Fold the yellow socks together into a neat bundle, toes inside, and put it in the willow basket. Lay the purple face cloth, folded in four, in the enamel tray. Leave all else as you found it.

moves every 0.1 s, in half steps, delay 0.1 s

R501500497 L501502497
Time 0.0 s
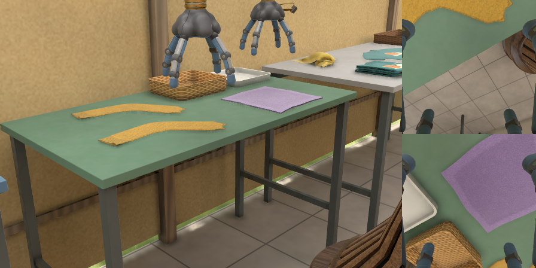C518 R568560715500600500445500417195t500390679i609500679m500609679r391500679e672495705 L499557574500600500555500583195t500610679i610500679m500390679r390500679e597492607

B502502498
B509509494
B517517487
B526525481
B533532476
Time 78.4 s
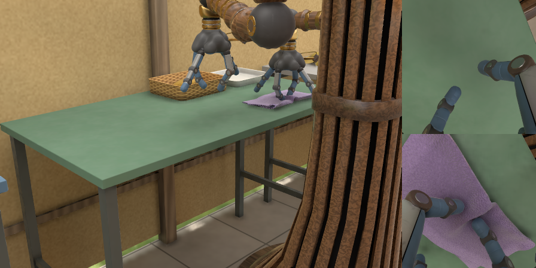C518 R582602677500600500432500427009t500482672i632500668m500511669r367500668e655516604 L511576622500600500580500440045t500532679i646500657m500468679r354500658e543520525

R500464500t500509496i492500505r507500505
R502450499i492500505m500491496
R502452499t500507497i492500505r502500501
R500468500t500509496i492500504m500489495
Rt500512495m500488494r499500499
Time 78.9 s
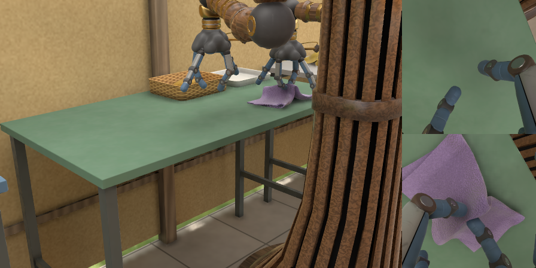C518 R582591677500600500432500427006t500483674i621500675m500508669r372500672e656516604 L511576622500600500580500440045t500532679i646500657m500468679r354500658e543520525

Rt500514494i496500502m500486493r503500502
Rt500515493i497500501m500485492r504500503
Ri497500501m500484491
Rt500515492m500483490r499500499
Rm500482489r497500498
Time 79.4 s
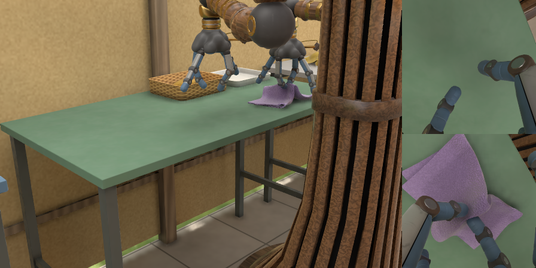C518 R582591677500600500432500427004t500485676i615500677m500509673r375500674e656516604 L511576622500600500580500440045t500532679i646500657m500468679r354500658e543520525

Rt500515491
R501496502m500481487
R502478512t500515490
R502460524501506502500
R503448532502526506500e482504494
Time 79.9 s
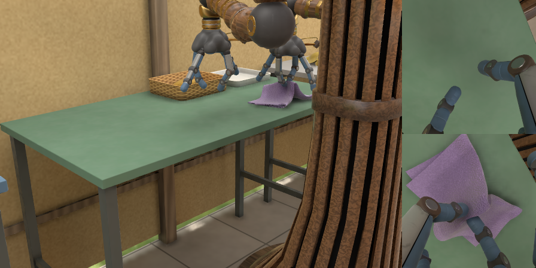C518 R582586680499600501431500428004t500485676i615500677m500509673r374500673e655516605 L511576622500600500580500440045t500532679i646500657m500468679r354500658e543520525

R505444535505546509500
R505442537507558512500
R506444542509560514500
R507450546506560513500
R506456552505562512500
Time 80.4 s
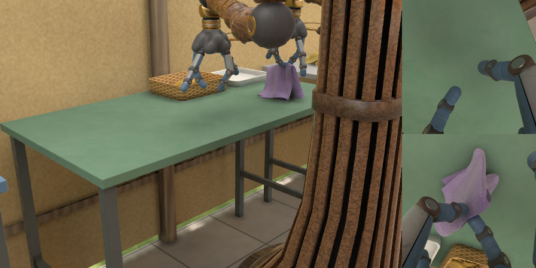C518 R583569693490599510403492477003t500486676i615500677m502509673r374500673e650517602 L511576622500600500580500440045t500532679i646500657m500468679r354500658e543520525

R504462559500560510500
R504470564498558510500
R506478567495558509500
R505484569495558509500
R500492570496556511500t500515491
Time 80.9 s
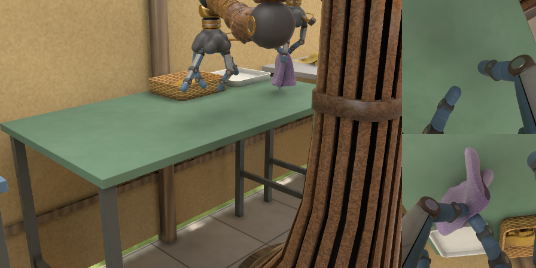C518 R584562710487598513405484528003t500486676i615500677m504508673r374500673e638520611 L511576622500600500580500440045t500532679i646500657m500468679r354500658e543520525

R498502569496556511500
R493514568496556508500
R488526564495550507500
R483534558497528503500
R482538556497508497500
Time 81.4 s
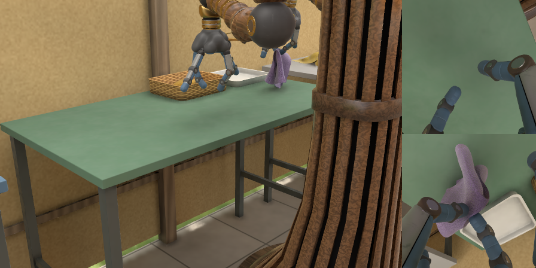C518 R582567728487598514428481567002t500486676i615500677m505508673r374500673e629521624 L511576622500600500580500440045t500532679i646500657m500468679r354500658e543520524

R478540555496500495500
R473536556496500495500
R468530555496500495500
R462524555496500495500
R458518553497500497500
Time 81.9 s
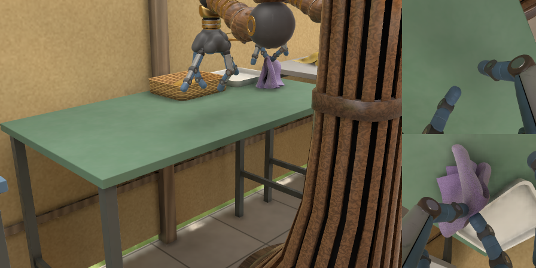C518 R574576744491599509428488568002t500486676i615500677m505508673r374500673e618519642 L511576623500600500580500440045t500532679i646500657m500468679r354500658e543520524

R455514552497500497500
R454512554496500495500
R452512552496500495500
R453516549
R454518548502500499500
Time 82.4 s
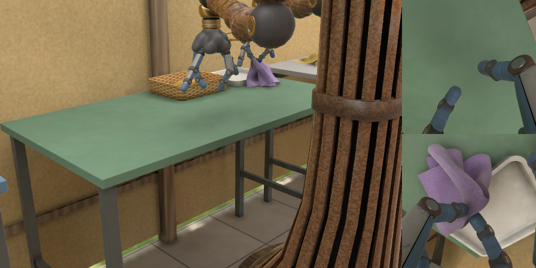C518 R561580759495600505427493568002t500486676i615500677m505508673r374500673e606512660 L511576623500600500580500440045t500532679i646500657m500468679r354500658e543520524

R455520550
R454524548
R454526548
R454526548
R457524548501500502500
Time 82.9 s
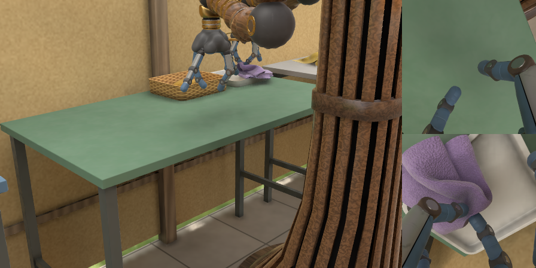C518 R548587773495600505427493568002t500486676i615500677m505508673r374500673e596502676 L511576623500600500580500440045t500532679i646500657m500468679r354500658e543520524

R460524546
R463522540
R470518533
R478514526
R482510520
